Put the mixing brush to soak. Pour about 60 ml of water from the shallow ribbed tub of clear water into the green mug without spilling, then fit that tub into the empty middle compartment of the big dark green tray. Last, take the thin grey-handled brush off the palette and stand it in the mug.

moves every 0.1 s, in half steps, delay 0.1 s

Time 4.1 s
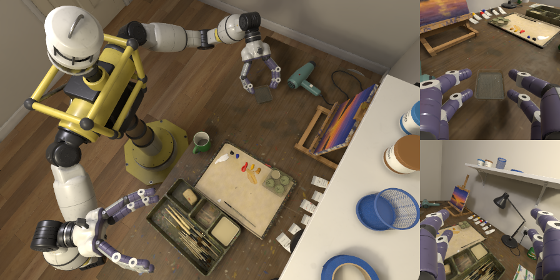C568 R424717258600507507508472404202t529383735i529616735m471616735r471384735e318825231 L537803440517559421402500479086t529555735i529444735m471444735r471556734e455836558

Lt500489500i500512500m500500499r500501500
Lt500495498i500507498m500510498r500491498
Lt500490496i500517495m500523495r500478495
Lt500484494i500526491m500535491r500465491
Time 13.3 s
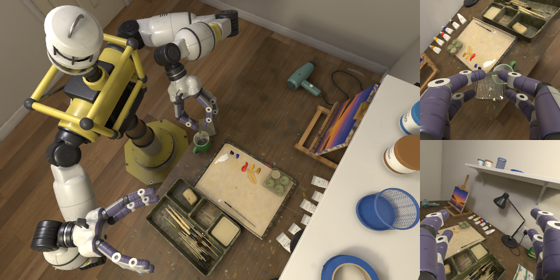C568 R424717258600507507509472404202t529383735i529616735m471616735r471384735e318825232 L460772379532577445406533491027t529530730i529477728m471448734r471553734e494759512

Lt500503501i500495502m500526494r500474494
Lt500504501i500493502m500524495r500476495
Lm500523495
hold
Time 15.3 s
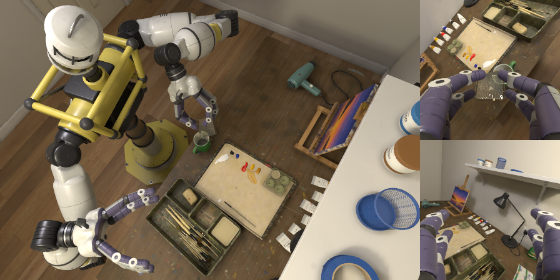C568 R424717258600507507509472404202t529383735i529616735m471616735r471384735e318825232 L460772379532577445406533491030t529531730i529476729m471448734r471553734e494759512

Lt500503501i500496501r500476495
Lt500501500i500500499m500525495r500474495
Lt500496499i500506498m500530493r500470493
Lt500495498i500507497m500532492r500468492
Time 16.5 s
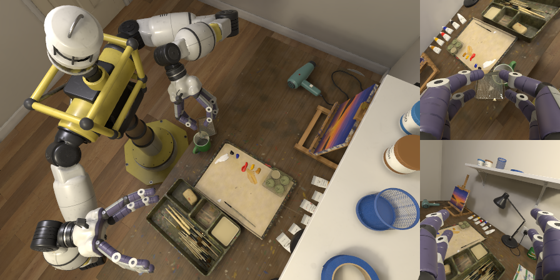C568 R424717258600507507509472404202t529383735i529616735m471616735r471384735e318825232 L460772379532577445406533491035t529534731i529473730m471448734r471553734e494759512

Li500502499m500527494r500472494
hold
Li500500499r500473494
Lt500501500i500499500m500526494r500474494
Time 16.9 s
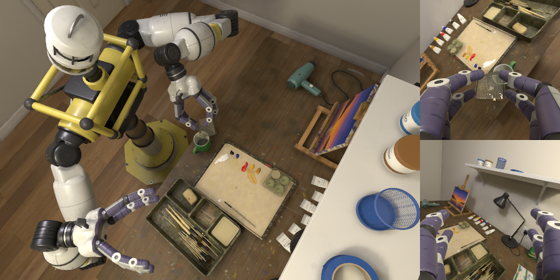C568 R424717258600507507508472404202t529383735i529616735m471616735r471384735e318825232 L460772379532577445406533491033t529532731i529474729m471448734r471553734e494759512

Li500498501m500525495r500475495
Lt500502501i500498501
Lt500501500i500500501m500526494r500473494
Lt500499500i500501500m500527494
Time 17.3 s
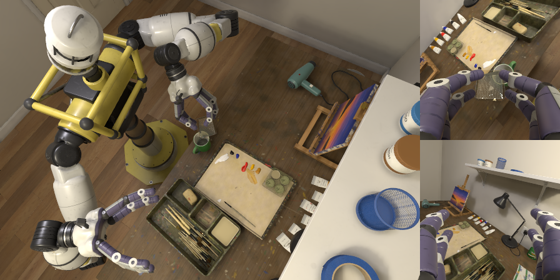C568 R424717258600507507508472404202t529383735i529616735m471616735r471384735e318825232 L460772379532577445406533491036t529534731i529473729m471448734r471553734e494759512

hold
Li500501499
hold
Lt500501500i500499500m500526494r500474494
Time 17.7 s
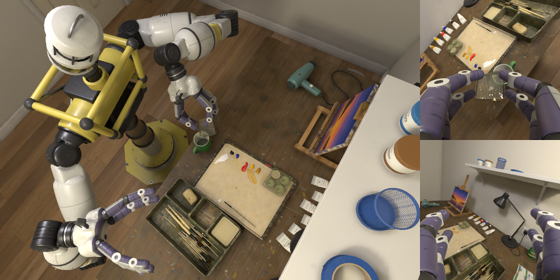C568 R424717258600507507508472404202t529383735i529616735m471616735r471384735e318825232 L460772379532577445406533491033t529533731i529474729m471448734r471553734e494759512

Li500498501m500525495r500475495
Lt500502500i500497501m500524495r500476495
L503500503497500503500t500501500i500499500m500525494r500475495
L502502506491500505500t500499500i500501499m500527494r500473494
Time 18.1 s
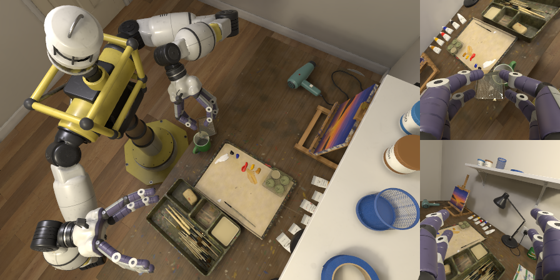C568 R424717258600507507508472404202t529383735i529616735m471616735r471384735e318825232 L460772379532577445406532491037t529534731i529472730m471448734r471553734e494760513

L505504509485500510500t500496499i500505498m500530493r500470493
L508504509482500513500t500496499i500505499m500531493r500469493
L509504511479502516500t500498499i500503499m500530493r500470493
L508504512476502515500t500501501i500499501m500528494r500472494
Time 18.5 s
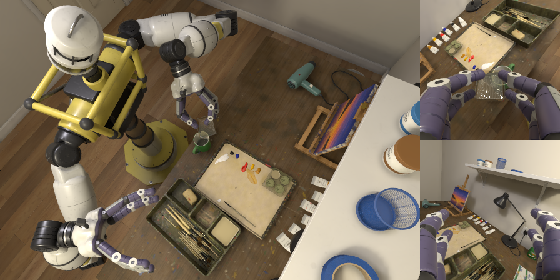C568 R424717258600507507509472404202t529383735i529616735m471616735r471384735e318825232 L461773381525572436403522487029t529531730i529476728m471448734r471553734e492770523

L511506512476500515500t500503501i500496501m500526494r500474494
L514508504476502515500t500503501i500495502m500525495r500475495
L520506472481514514500t500503500i500496501m500524495r500476495
L530502437486524512500
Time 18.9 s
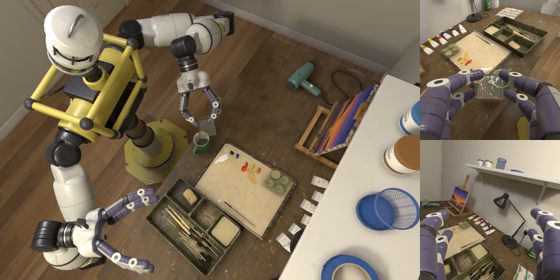C568 R424717258600507507509472404202t529383735i529616735m471616735r471384735e318825232 L463773381517564425401510487035t529534731i529473730m471448734r471553734e489781534

L537500409492530509500t500499500i500501500m500526495r500474495
L536500399492532507500t500496499i500506498m500530493r500470493
L538500398494530505500t500495498i500507497m500532492r500468492
L538500395495530504500t500497499i500504498m500531492r500469493
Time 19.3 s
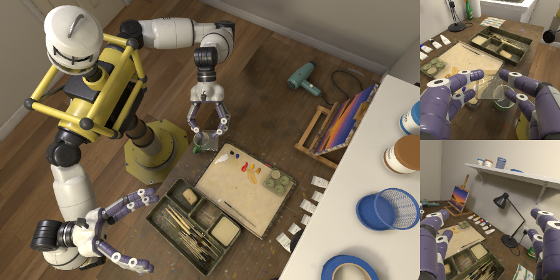C568 R424717258600507507508472404202t529383735i529616735m471616735r471384735e318825231 L470773359491561422401502513029t529531730i529476728m471448734r471553734e490790521

L537502393496530501500t500501500i500499500m500529493r500471493
L535504392497530500500t500503501i500496502m500527494r500473494e502502384
L535506395502528499500t500503501i500495502m500526494r500474494
L532506394505526496500
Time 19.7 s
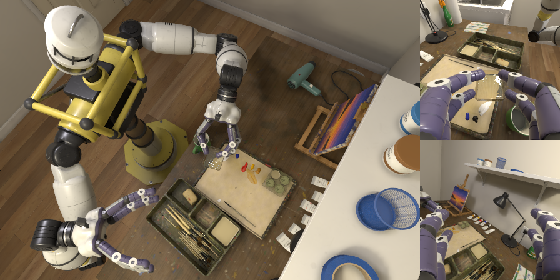C568 R425717258600507506508472404202t529383735i529616735m471616735r471384735e318824231 L477774337469561427408499538033t529533730i529474729m471448734r471553734e490788495

L530508394506526492500i500499500m500527494r500473494
L528510396508524491500t500498499i500503499m500529493r500471493
L525510407508520491500
L521508421508516491500t500498500
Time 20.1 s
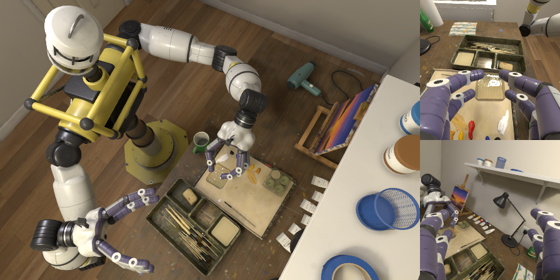C568 R424717258600507506508472404202t529383735i529616735m471616735r471384735e318824231 L482776318456565438418499557033t529532730i529474729m471448734r471553734e488780472

L515506441505510490500i500501500
L510504457505504490500t500501501i500499501m500528494r500472494
L506502476503500492500t500502501i500498501m500527494r500473495
Lt500503501i500497501m500525495r500475495
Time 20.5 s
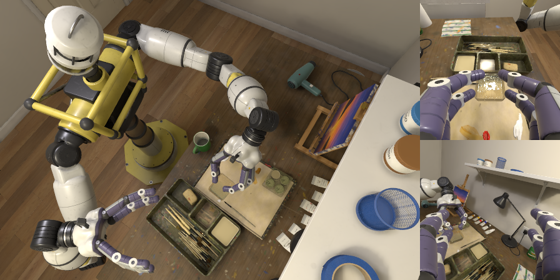C568 R424717258600507507508472404202t529383735i529616735m471616735r471384735e318824231 L485778307451569446425498566031t529532730i529475729m471448734r471553734e482768452

Li500497501m500524495
Lt500502500i500497501r500476495
hold
Lt500500499i500500499m500525495r500475495
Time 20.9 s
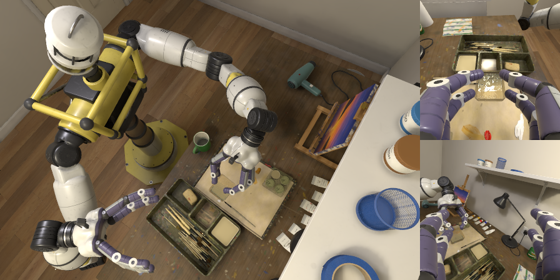C568 R424717258600507507509472404202t529383735i529616735m471616735r471384735e318825232 L485778307454570446424500564037t529534731i529472730m471448734r471553734e482767451

L500500500t500497499i500503498m500528493r500472493
Lt500496499i500506498m500530493r500469493
Lt500496499m500531492
Li500504499r500468492
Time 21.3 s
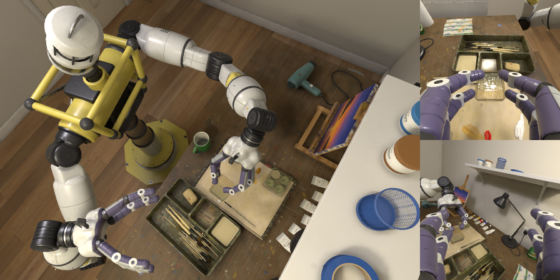C568 R424717258600507507508472404202t529383735i529616735m471616735r471384735e318825232 L485778307454570445423500564029t529531730i529476728m471448734r471553734e482767452

Lt500501500i500500501m500529493r500470493
Lt500503501i500497501m500527494r500473494
Li500495502m500525495r500474495
Lt500503501i500495501r500475495
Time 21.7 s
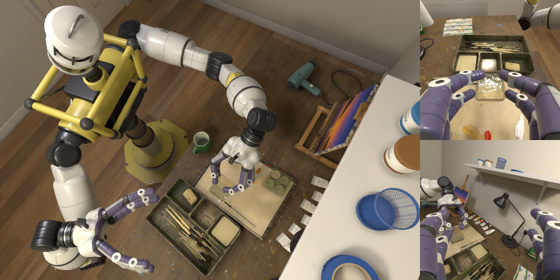C568 R424717258600507507508472404202t529383735i529616735m471616735r471384735e318825232 L485778307454570445423500564031t529532730i529476729m471448734r471553734e482767452

Lt500501501i500497501
Li500500499m500526494r500473494
Lt500498500i500503499m500528494r500472494
Lt500498499
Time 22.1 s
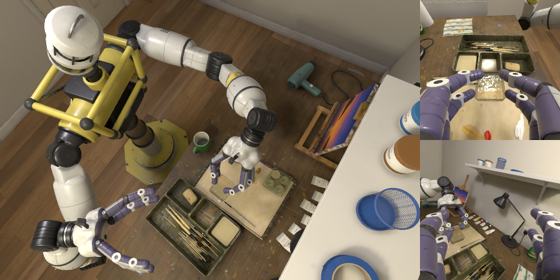C568 R424717258600507507508472404202t529383735i529616735m471616735r471384735e318825232 L485778307454570445423500564035t529534731i529473729m471448734r471553734e482767452

Lt500499499i500501500m500527494r500473494
Lt500501500i500498501m500526494r500474495
Lt500502501i500497501m500525495r500475495
hold
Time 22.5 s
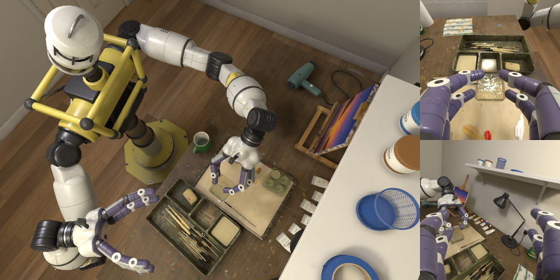C568 R424717258600507507508472404202t529383735i529616735m471616735r471384735e318825232 L485778307454570445423500564034t529533730i529474729m471448734r471553734e482767452

Lt500501500i500499500
hold
Lr500474495
Lt500498499i500502499m500527493r500472494
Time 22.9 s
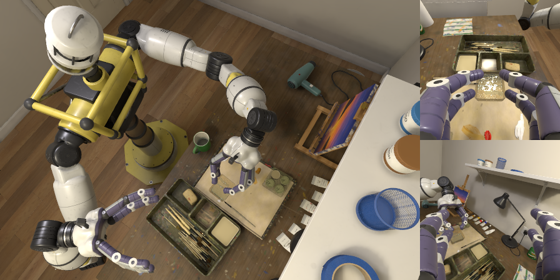C568 R424717258600507507508472404202t529383735i529616735m471616735r471384735e318825232 L485778307454570445423500564036t529534731i529472730m471448734r471553734e482767452

Lt500497499i500504499m500529493r500471493
Li500504499r500470493
hold
Lt500501500i500499500m500528493r500472494
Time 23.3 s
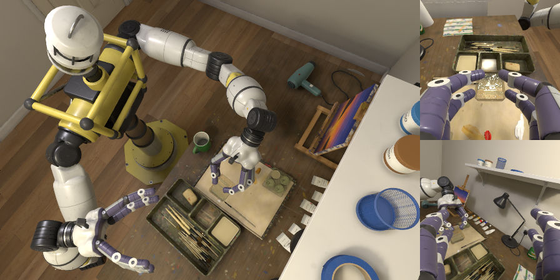C568 R424717258600507507509472404202t529383735i529616735m471616735r471384735e318825232 L485778307454570445423500564030t529531730i529476729m471448734r471553734e482767452

Lt500502501i500498501m500527494r500473494
Lt500502501i500497501m500525495r500474495
hold
hold
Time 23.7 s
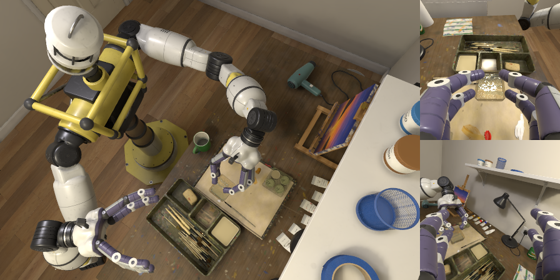C568 R424717258600507507508472404202t529383735i529616735m471616735r471384735e318825232 L485778307454570445423500564034t529533731i529474729m471448734r471553734e482767452

Li500499500
Lr500475495
hold
Lr500474495
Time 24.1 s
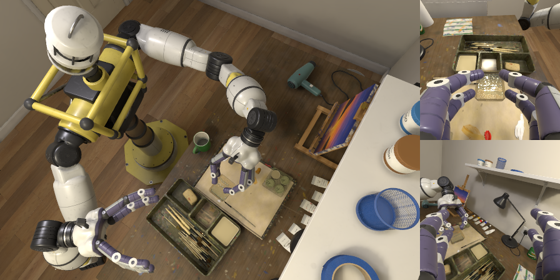C568 R424717258600507507508472404202t529383735i529616735m471616735r471384735e318825232 L485778307454570445423500564035t529533731i529473729m471448734r471553734e482767452

Lm500526494
hold
hold
hold
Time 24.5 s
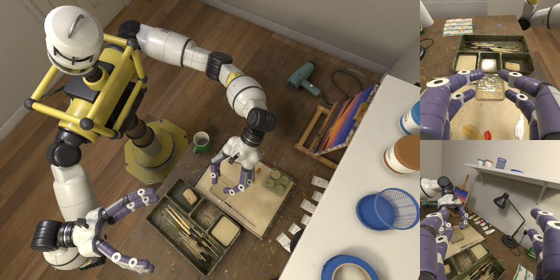C568 R424717258600507507509472404202t529383735i529616735m471616735r471384735e318825232 L485778307454570445423500564035t529533731i529473729m471448734r471553734e482767452

hold
hold
hold
hold
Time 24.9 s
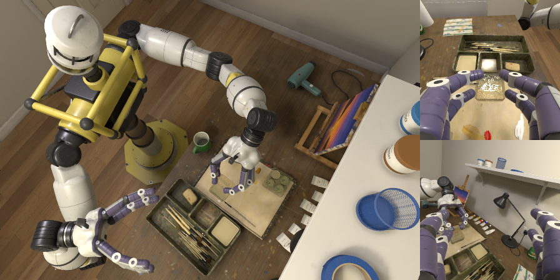C568 R424717258600507507508472404202t529383735i529616735m471616735r471384735e318825232 L485778307454570445423500564035t529533731i529473729m471448734r471553734e482767452

hold
hold
hold
Le506482513
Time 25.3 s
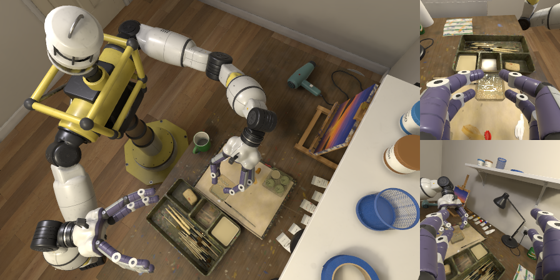C568 R424717258600507507509472404202t529383735i529616735m471616735r471384735e318825232 L485778307454570445423500564035t529533731i529473729m471448734r471553734e482767452

Le510468520
Le511460522
Le509466519
Le507468517
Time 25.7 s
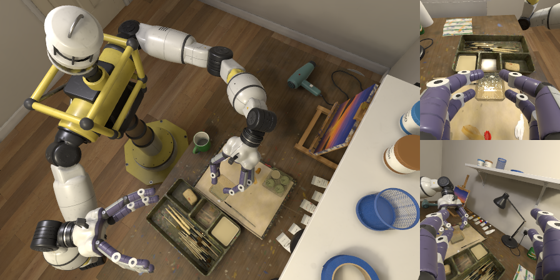C568 R424717258600507507508472404202t529383735i529616735m471616735r471384735e318825232 L485778306454570446423500564035t529533731i529473729m471448734r471553734e483761455

L495498491500500500500e501470507
L483500478503500497500
L469506461506500495500
L458504449508500493500r500474494
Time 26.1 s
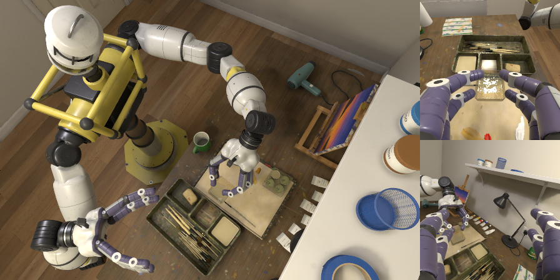C568 R425717258600507507508472404202t529383735i529616735m471616735r471384735e318825232 L483778303455571447424499564035t529533731i529473729m471448734r471553734e483755455

L450504440509498489500
L446508433511498488500
L441508427511498488500
L442510428509498489500
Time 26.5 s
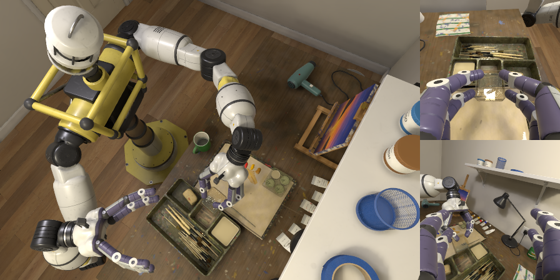C568 R424717258600507507508472404202t529383735i529616735m471616735r471384735e318825231 L472780290459578452424499565035t529533731i529473729m471448734r471553734e476749441

L450520440509498489500
L459534451508498491500
L475542466
L490544485
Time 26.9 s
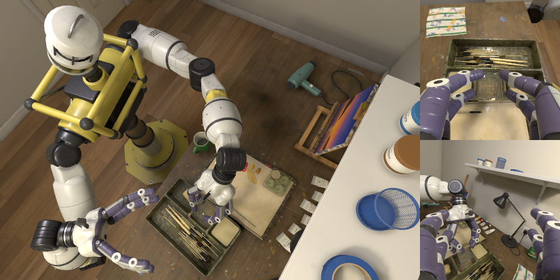C568 R424717258600507507508472404202t529383735i529616735m471616735r471384735e318825231 L462787278463583459424499565035t529533731i529473729m471448734r471553734e463745423

L502536499i500501500
L503526500
L500518500
L498516501
